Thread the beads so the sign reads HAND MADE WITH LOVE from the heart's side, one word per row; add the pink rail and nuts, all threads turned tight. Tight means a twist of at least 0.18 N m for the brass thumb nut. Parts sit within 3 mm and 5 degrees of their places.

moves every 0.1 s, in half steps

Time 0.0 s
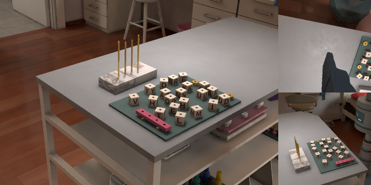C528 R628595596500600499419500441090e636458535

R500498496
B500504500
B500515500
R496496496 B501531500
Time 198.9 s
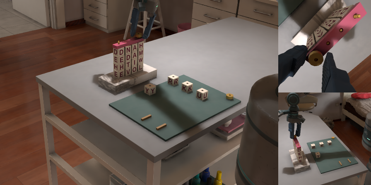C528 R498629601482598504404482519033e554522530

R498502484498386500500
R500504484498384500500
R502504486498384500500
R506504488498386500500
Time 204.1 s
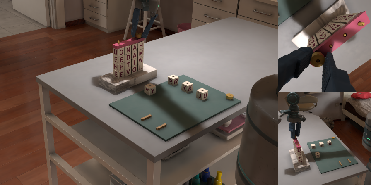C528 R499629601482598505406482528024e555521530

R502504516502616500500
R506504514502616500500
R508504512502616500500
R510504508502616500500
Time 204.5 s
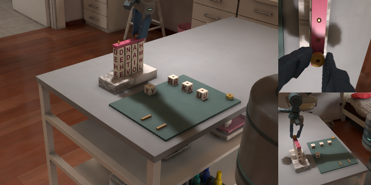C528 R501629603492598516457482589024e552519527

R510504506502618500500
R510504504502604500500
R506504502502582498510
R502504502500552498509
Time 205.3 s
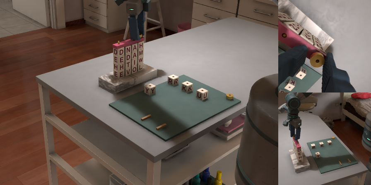C528 R504629603507598517537481591033e549523527

R498504506500496500500
R496504508500482500500
R492502506500460500500
R486502504500428500500
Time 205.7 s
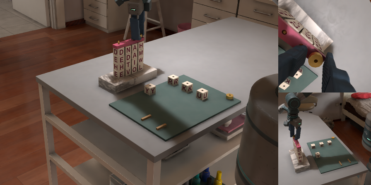C528 R503629604505598518524481595033e549523527

R482502502500400500500
R480502500502386500500
R482502496502384500500
R482502492500384500500
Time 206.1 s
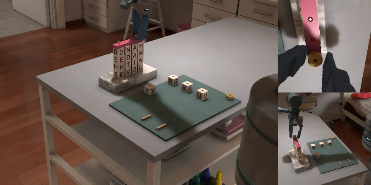C528 R500629604491598517452481586033e552520527

R484504490498384500500
R486504488498382500500
R490504486498380500500
R494504484498378500500
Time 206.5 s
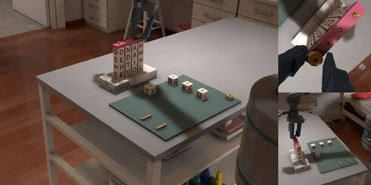C528 R498629601482598505404482522033e554522530

R498504484498378502500
R500504482498378500500
R504504484498378500500
R508504486498378500500
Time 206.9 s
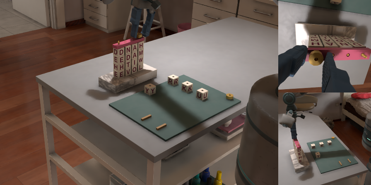C528 R499629597485598489422482440033e554527533

R512504490498378498500
R512504494498378498500
R512504496500378498500
R516504500500380498500
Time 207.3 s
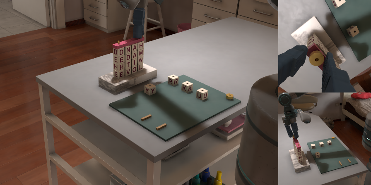C528 R502629596498598482495481402033e551534535

R516504504500380498500
R514504510500378496500
R510504512500378496500
R508502514500378498500
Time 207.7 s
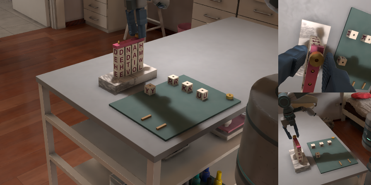C528 R506629597513598487572482433033e548537534

R506502518500378498500
R502502518502390498500
R498502514502412498500
R496502510502442498500
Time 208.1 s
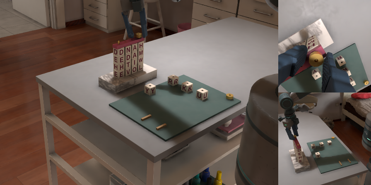C528 R507629600519598500598481502033e547533531

R496502508502474498500
R496504504
R496504502500500500500
hold
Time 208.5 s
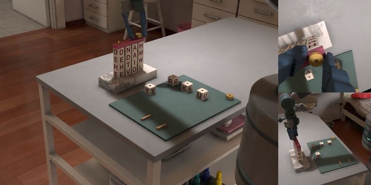C528 R507629601519598503597481514033e546532530

hold
R494502502500496500500
R490504502500490500481
hold
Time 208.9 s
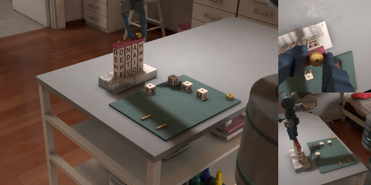C528 R506629601518598503597481517031e546532530

R494504502
hold
R496504502500504500500
R496504500500524500500
